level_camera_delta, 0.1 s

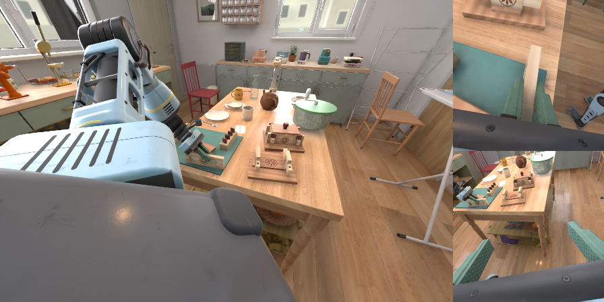R 288 135 -175, 6 40 92, 100 -3 -5, 110. L -75 429 529, 70 68 -21, -28 0 -96, 16. Base. Head 69 37. Camera 490, 0 60 80, 100 0 0

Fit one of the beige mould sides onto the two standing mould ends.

R500500500 L500474500500500500485 B500500500
